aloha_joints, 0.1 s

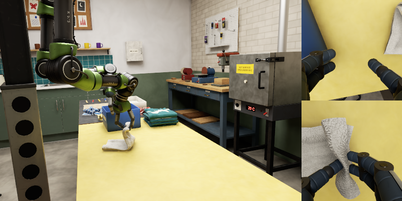R joints -23 -14 99 22 -96 54, 338 -92 904, 26 -8 -96, 81 -52 26, 5, tips 0 -22 143, 12 1 147, -12 0 145. L joints -8 -16 107 37 -101 67, 339 118 953, 10 -2 -99, -54 -84 -4, 52, tips 0 35 146, 12 -34 146, -12 -34 147. Torso joints 840. Base. Camera -110 -1109 1227, 49 86 -17, 86 -50 -4
[-0.141, -0.277, 1.860, 0.643, -1.771, 1.168, 0.41, 0.000, 0.035, 0.146, 0.012, -0.034, 0.146, -0.012, -0.034, 0.147, -0.405, -0.252, 1.720, 0.392, -1.669, 0.944, 0.04, 0.000, -0.022, 0.143, 0.012, 0.001, 0.147, -0.012, 0.000, 0.145, 0.840, 0.000, 0.000, 0.000]

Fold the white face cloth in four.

[-0.141, -0.278, 1.860, 0.643, -1.771, 1.168, 0.41, 0.000, 0.036, 0.146, 0.012, -0.034, 0.146, -0.012, -0.034, 0.147, -0.487, -0.281, 1.722, 0.392, -1.603, 1.021, 0.00, 0.000, 0.000, 0.134, 0.012, -0.019, 0.135, -0.012, -0.016, 0.136, 0.840, 0.000, 0.000, 0.000]
